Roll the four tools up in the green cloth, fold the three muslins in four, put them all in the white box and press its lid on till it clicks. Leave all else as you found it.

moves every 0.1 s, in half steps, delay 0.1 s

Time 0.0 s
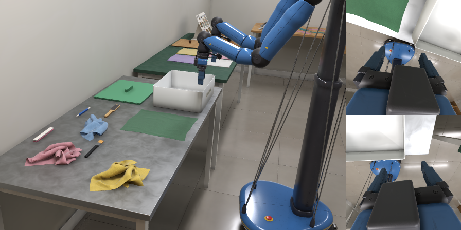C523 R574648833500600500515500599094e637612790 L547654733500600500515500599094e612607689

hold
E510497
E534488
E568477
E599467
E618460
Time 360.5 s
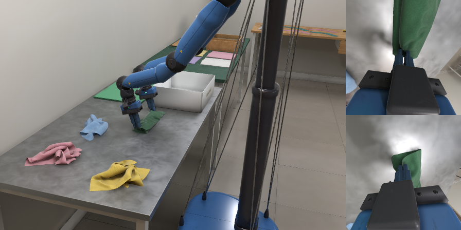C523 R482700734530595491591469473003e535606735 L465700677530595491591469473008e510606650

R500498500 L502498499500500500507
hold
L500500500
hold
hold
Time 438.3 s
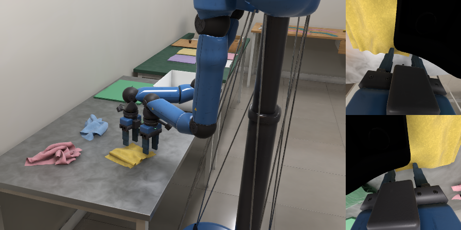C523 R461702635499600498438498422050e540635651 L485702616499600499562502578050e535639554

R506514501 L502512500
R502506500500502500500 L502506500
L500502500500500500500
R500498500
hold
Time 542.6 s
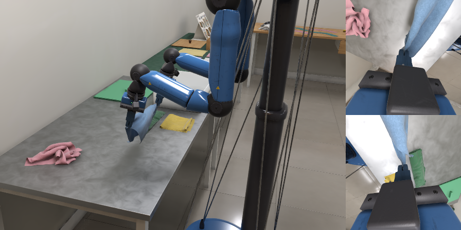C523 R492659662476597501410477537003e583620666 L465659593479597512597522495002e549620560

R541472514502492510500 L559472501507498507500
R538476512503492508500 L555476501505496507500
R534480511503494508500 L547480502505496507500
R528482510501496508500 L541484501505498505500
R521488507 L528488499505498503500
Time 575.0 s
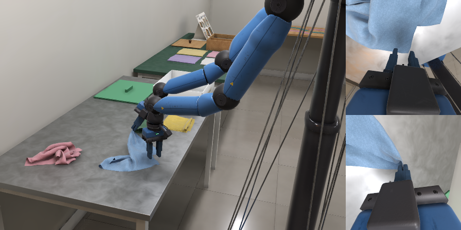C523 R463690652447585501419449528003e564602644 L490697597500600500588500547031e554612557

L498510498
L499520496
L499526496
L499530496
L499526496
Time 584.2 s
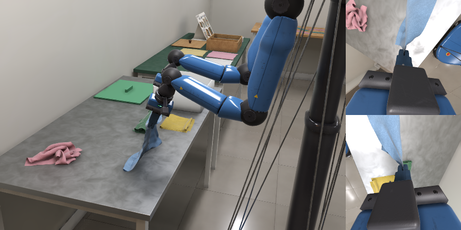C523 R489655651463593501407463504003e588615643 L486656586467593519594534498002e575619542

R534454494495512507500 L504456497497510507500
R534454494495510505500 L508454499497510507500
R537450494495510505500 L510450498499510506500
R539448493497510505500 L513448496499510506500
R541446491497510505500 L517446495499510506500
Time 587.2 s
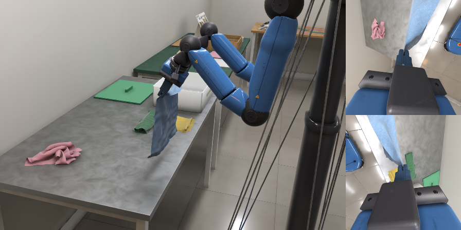C523 R515622647452588502416454529003e606619640 L495622583458588523586547477002e577620541

hold
hold
hold
hold
hold
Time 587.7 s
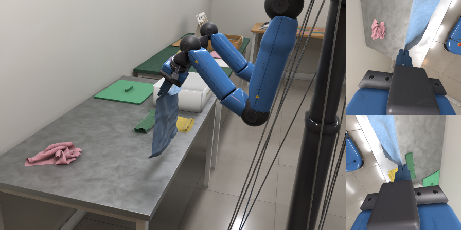C523 R515622647452588502416454529003e606619640 L495622583458588523586547477002e577620541

hold
hold
hold
R516502499 L516500497
R534504496 L532504497
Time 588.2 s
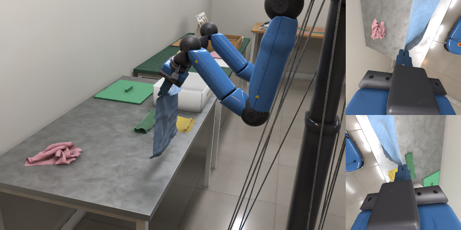C523 R515622647452588502416453529003e606619640 L496622583458588523586547477002e577620541

R546506494 L546508496
R554510495 L556510495
R558514496 L560512494502502500500
R558518495502500500500 L558516495
R554522495 L552520494
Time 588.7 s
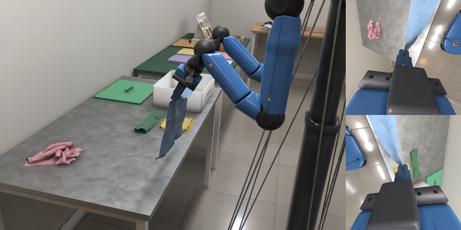C523 R529625646452588502416453529003e620620639 L510625582458588524585547477002e588620535

R546522496 L546522496500500498500
R536524498500500498500 L536524498
R526528498499500496500 L526524500500500498500
R518534499501500494500 L520532499497500496500
R514540500501500494500 L516542497497500492500
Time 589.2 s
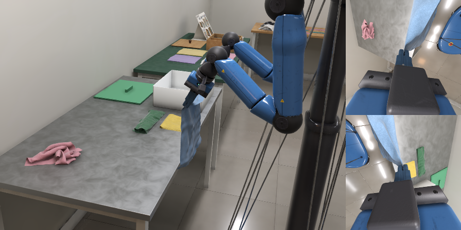C523 R540632645454589502415455528003e636618638 L520632581460588524586546477002e600619527

R512548498499500492500 L512550498496502490500
R512556498498500488500 L512554498494500491500
R512558500500500486500 L512558498492500489500
R510558500500500486500 L510560498492500489500
R508556501500500488500 L508556501494500491500
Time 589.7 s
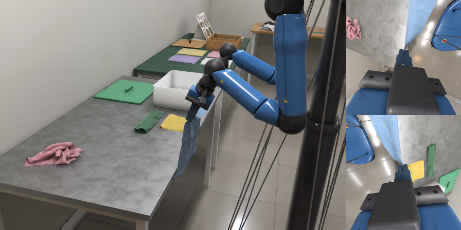C523 R543647645463593502411464528003e640617638 L524647581468593519590536474002e603618524

R506554501500502490500 L506552501494500491500
R503550504500502490500 L501550504494500491500
R499548508500502490500 L495548509495502493500
R494548513501502492500 L488546514495502493500
R490546516501502492500 L483546519495502493500
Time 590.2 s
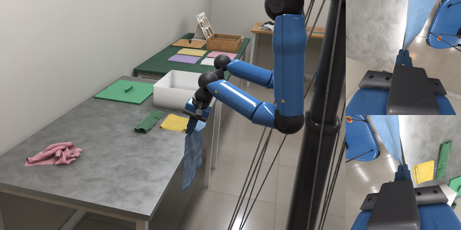C523 R544662646473596503408473530003e639618638 L524662582476596514592527472002e601618525

R486542516501504492500 L477544522495504495500
R483538519501506494500 L475538520495506495500
R481530517501506496500 L473530519495504497500
R480522515501504496500 L471522519498504498500
R478514514500504498500 L468514517
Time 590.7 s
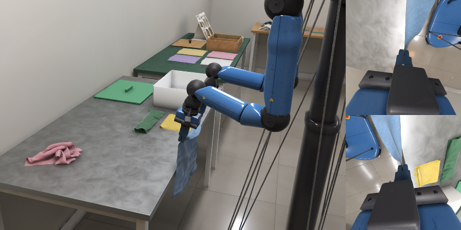C523 R539672651479598504408479533003e631619638 L517672588481598510592521467002e592620532

R474510514 L466508516500504500500
R470508513500504502500 L462506516
R466506514500504502500 L458506517500504502500
R464506514500504502500 L454506518500504502500
R462504514498504502500 L452506518498504502500
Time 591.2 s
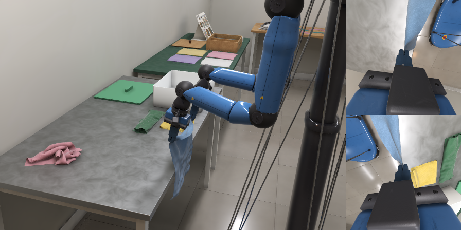C523 R531675654479598505409479536003e623620639 L506675592481598511591521464002e583620539

R460502515498504502500 L450504518498504502500
R458502515500504502500 L451502520500504502500
R458504515500504502500 L451502520500504502500
R458502517 L452502518501504504500
R460502517500502502500 L454502518
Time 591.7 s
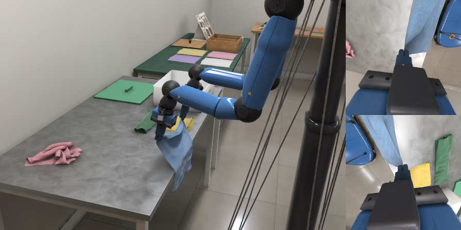C523 R519677659477597505411477540003e612620640 L492676598480597511589523460002e572618546

R460502515500504502500 L454500518500502502500
R462500516501502504500 L455500520503502504500
R462500518501502504500 L457500521503502504500
R461502519501502506500 L457500521501502504500
R455500522501502508500 L453500522503502506500
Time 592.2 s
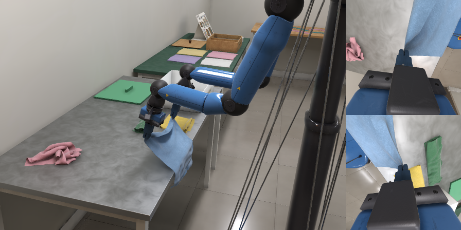C523 R508677663475597506413475542003e602619643 L480677603478597512588525459002e561615552

R455500524501502508500 L449500525503502508500
R453500524501502508500 L450500527504500510500
R453500524502500510500 L450500527504500510500
R453498524502500510500 L452500526506502509500
R455498524502502510500 L454498526506502509500
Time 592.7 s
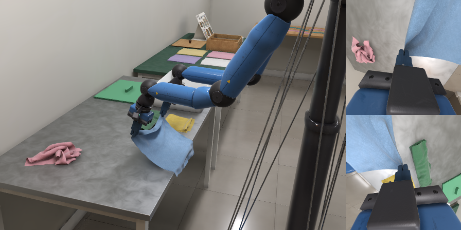C523 R495678670467594507415468542003e592616646 L465677610471594516585533459002e551610559

R459498523502502510500 L457498523504502510500
R463500522502502510500 L459498521504502510500
R465500520502500510500 L465500520505500507500
R470498517501500508500 L470498517505500505500
R478498514501502506500 L476498514503500506500
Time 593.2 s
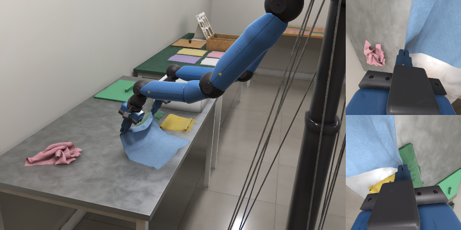C523 R484678676459591509419460543003e585613649 L454678616464591520582541459002e542604564

R483498509 L483498509501500506500
R491498506501500504500 L491500506
L494498503
R500500500
L502500500
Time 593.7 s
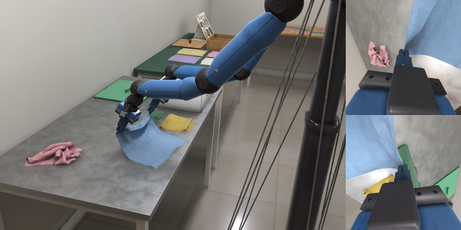C523 R481677678457590509421457543003e582612650 L450677618461590521580544459002e538600566

hold
R500498500
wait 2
R507500493500500498500 L507500491500500498500
R515502483499500494500 L517502481499500496500
R526504473498500490500 L526504471497500492500
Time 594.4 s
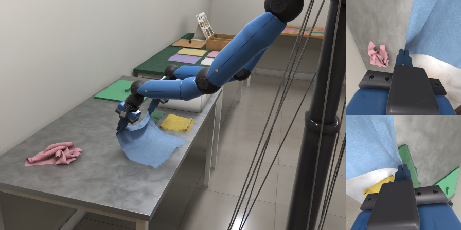C523 R481678677457590509420458543003e582612650 L451678618462590520581543459002e539601566

R533504466498500488500 L531506465496500490500
R533506468498498488500 L533508466496500490500
R534508474498498488500 L534510470494500491500
R535512478498500488500 L533510476494500491500
R533514480496500490500 L533514478494500491500
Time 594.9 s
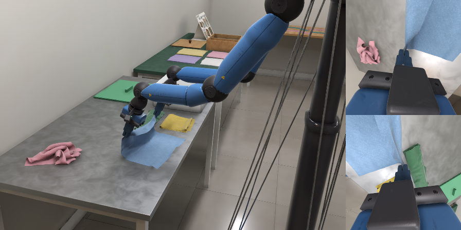C523 R490679670467594507416467543003e586614647 L459680609470594517584535458002e545607560

R536516482497500492500 L535518480497500492500
R536518484499500492500 L534518482497500492500
R534520484499500492500 L536522482495500493500
R536522484498500490500 L534522482495500493500
R534524484498500490500 L534524482495500493500
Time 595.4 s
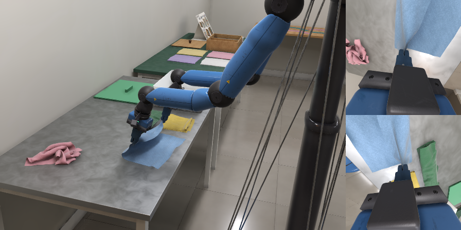C523 R499684665474597506414475544003e592616645 L469684604477596513586527457002e550610557

R532524485497500492500 L530524485497500492500
R534528484496500490500 L534528484496500490500
R536530484498500490500 L536530482494500491500
R536534482498500490500 L536532482494500491500
R534534482498500490500 L534534482494500491500
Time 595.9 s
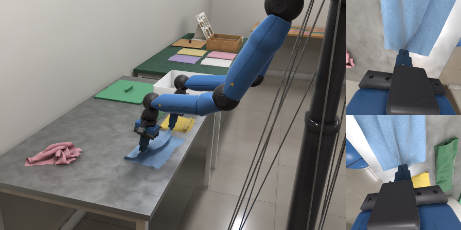C523 R509692660483599504412483544003e596617644 L478692599485598509588518456002e554612555

R528528485499500492500 L528528485497500492500
R521520491499500494500 L519520491497500494500
R511510494 L509512494
L504504499
hold
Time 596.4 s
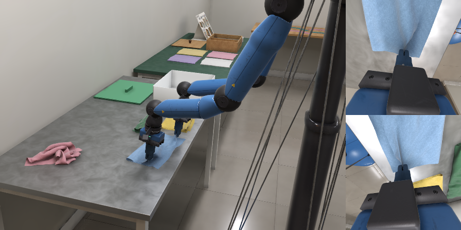C523 R515698657490599503411490544003e597618643 L485699596490599506589511455002e555613555

L500498500
hold
hold
R502506500500498498500 L506506497500498498500
R504514499499496496500 L513512492499496496500
R506518499497496496500 L516516489497494496500
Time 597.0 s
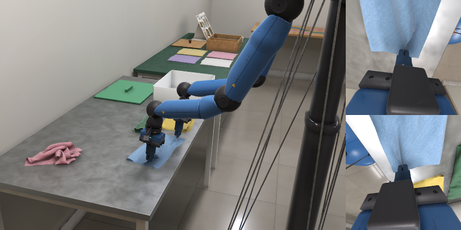C523 R516700657491600502410491544003e597618643 L486700595491599505589510456002e555613555

R508518499497496496500 L516516487497494496500
R506516497500496498500 L514514490
R506512497500496498520 L511512492500496498520
R504506497 L508506497
R502504500500500500540 L504502499500500500540
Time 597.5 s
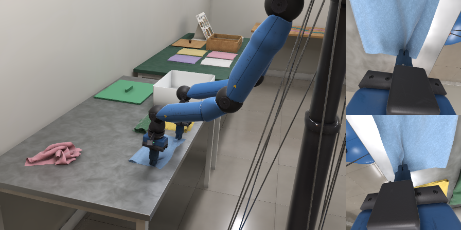C523 R517704656493600501409494540003e595617643 L489704593494600504591507460002e556613554

R502502500500500500540 L502502500500500500540
R502500500500500500528 L502502500500500500540
L500500500500500500529
hold
hold
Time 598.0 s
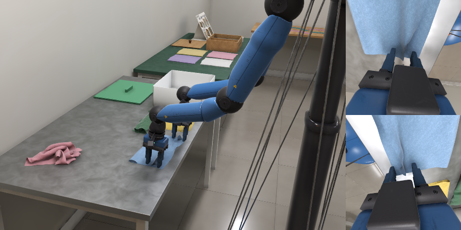C523 R518704656493600501409493540046e595617643 L490704593494600504591507460042e557613554

L500498500
hold
R500498500 L500498500
hold
R500498500 L502496498
hold
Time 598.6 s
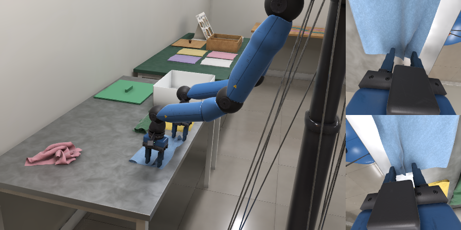C523 R517704656493600501409493540046e595617643 L489704593494600504591507460045e557613554

R500498500 L500500500
hold
hold
R500484500 L500482500
R500466500 L500464500
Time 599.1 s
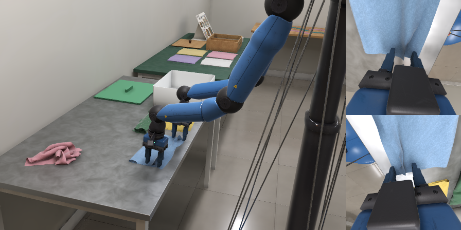C523 R517704656493600501409493540046e595617643 L489704593494600504591507460045e557613554

R500450500 L498450500
R498440500 L498440502
R496434503 L498434502
R496432503 L496434503498500500500
R496436501 L494438503
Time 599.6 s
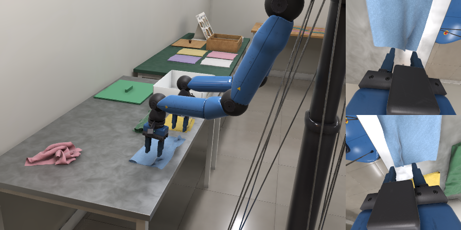C523 R517690657493600501409493540046e599618643 L489689593494600504591507460045e561615551

R496444501502500498500 L496444503
R496458501 L498458500
R498472500 L498472500
R500488500 L500486500
R500496500 L500496500
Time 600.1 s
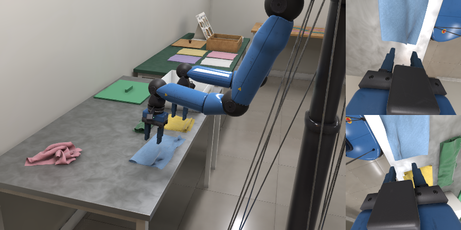C523 R516676657494600502409494540046e599618643 L488676593493600503591507460045e561615551

hold
hold
hold
B501495505
B505485514
B509475524
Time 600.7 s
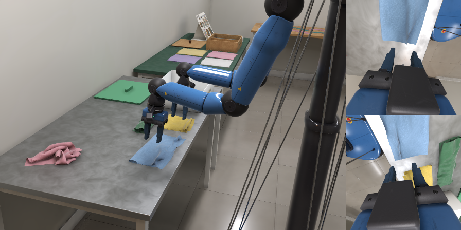C523 R516676657494600502408494540046e598618643 L488676593494600503592507461045e561615552

B513466533
B516458540
B520450547
B522445553
B523442556
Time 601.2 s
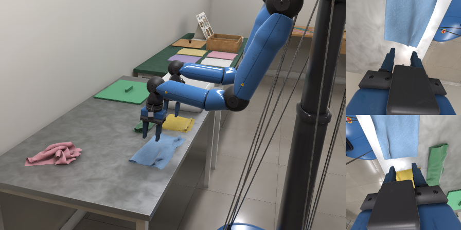C523 R505675664494600501404494527046e588618661 L486675597493600502596507473045e564615565

B524441558
B525440559
B524442558
B522445554
B520450549
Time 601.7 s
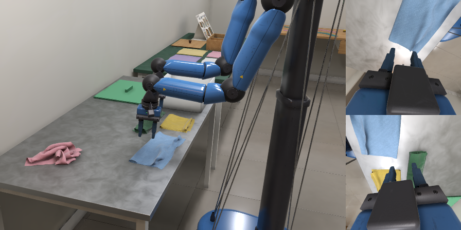C523 R484676671494600499400494505046e566618687 L481675602493600500600507495045e564615588

B517456543
B514464535
B510473526
B506483517
B502492508
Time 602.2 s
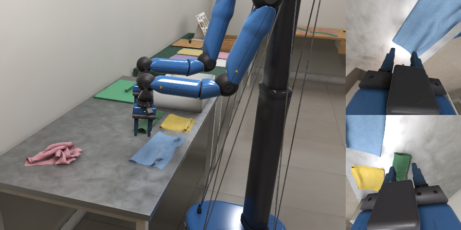C523 R469676673494600498401494490046e548618701 L476676604493600499599507510045e561615603

hold
hold
hold
hold
hold
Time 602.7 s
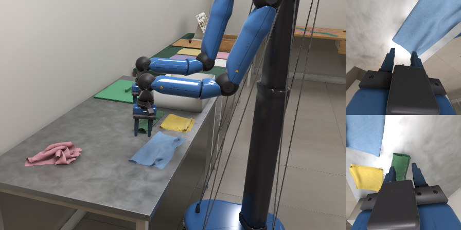C523 R469675672494600499401494488046e547618702 L477675604493600499599507512045e561615604

R495498485501494498500 L509498499501494498500
R494494466501486498500 L520494493501486498503
R493490450501480498500 L528492487501480498500
R493488440501476496503 L534490485501478496500
R492488433501474496500 L535488486502474494500
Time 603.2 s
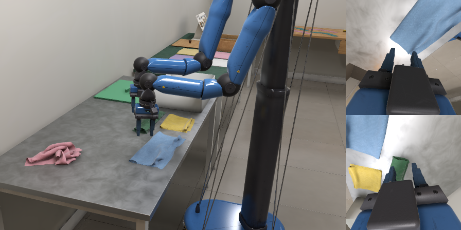C523 R467675668495600498402495482046e543617700 L479675603494600499598506519045e564616604

R489488429501472496500 L535488486500470494500
R488488425501470496500 L534488485500470496500
R491488424501468496500 L533488487501468496500
R493488424501468498500 L529488486501468496500
R495486425501468498500 L525490486501470496500
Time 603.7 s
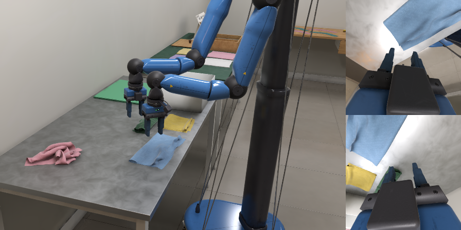C523 R465672646499600500412499453049e533612689 L490671599498600499588502548048e570618603

R497486430500468500500 L520490488501470498500
R499488431498470499500 L512490490500468500500
R504490429498468499500 L508490490500468500500
R509488426500466500500 L505488491500466500500
R512488423500464500500 L506488490500464500500
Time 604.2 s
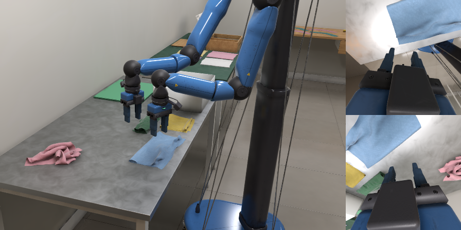C523 R464669626500600500430500428049e525604677 L494668595500600500570500572048e574619603

R515488422498464499500 L505490487500464500500
R516488431497468501500 L504490489500468500500
R514490441499472502500 L504492491500472500500
R512492458500480500500 L502494494500480500500
R508494473498486499500 L501496496500488500500
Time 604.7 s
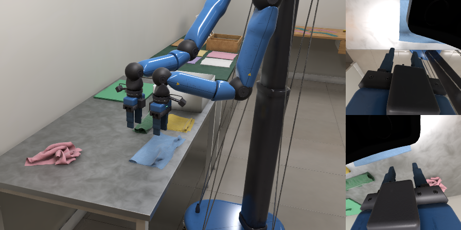C523 R468666606500600500457500410049e522595664 L496666592500600500543500590048e574619602

R503498486 L501496498500494500500
L500498500
hold
hold
L500500500
R502508501e500508500 L500508500e498508499
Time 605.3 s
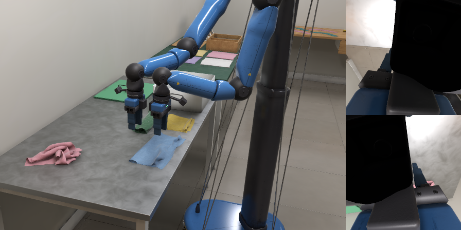C523 R469665602500600499462500407049e522593661 L496665592500600500538500593048e574619602

R502520501e500522500 L500520500e498520499
R500534500e500534500 L500534500e498534499
R500544500e499538497 L500544500e500540500
R500550500e499538497 L500550500e500540500
R500544500e499538497 L500546500e500540500
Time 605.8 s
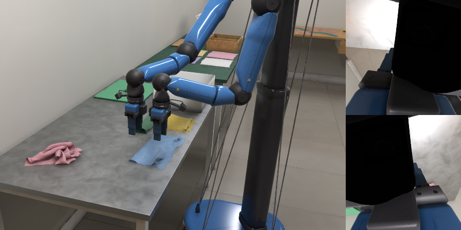C523 R469673603500600500462500407049e522600661 L496673592500600500538500593048e574625602

R500538500e500540500 L502540501e498540499
R500536500e500540500 L502536501e498540499
R499540502e500540500 L502538501e498540499
R499538502e500540500 L500538500e498540499
R500540500e500540500 L500540500e498540499
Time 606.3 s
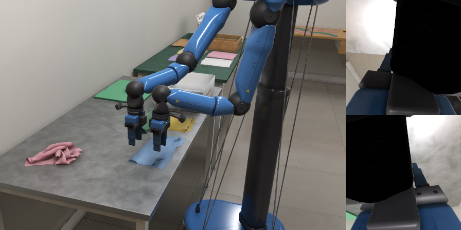C523 R469684602500600499462500407049e522610661 L496685592500600500538500593048e574636602

R502540501e501540498 L500538500e498540499
R502536501e500540500 L500536500e498538499
R500528500e502540501 L500528500e498538499
R500516500e502532501 L500516500e496530500
hold
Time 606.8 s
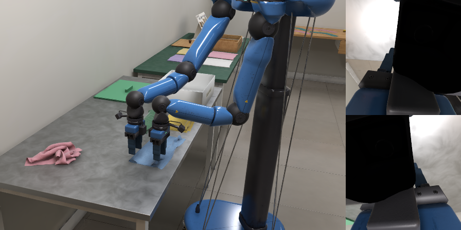C523 R469695603500600500462500407049e522622661 L496695592500600500538500593048e574647602

hold
hold
hold
hold
R500508500502500501500 L499508502501500498500
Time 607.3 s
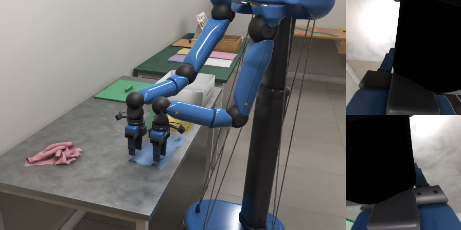C523 R469695603500600499462500407049e522623661 L496695592500600500538500593048e574649602

R500516500 L499516502
R500522500503500499500 L496522500503498499500
R500526500 L495526502
R498528499503500499500 L495528502503500499500
R498526499504500500500 L495526502503500499500
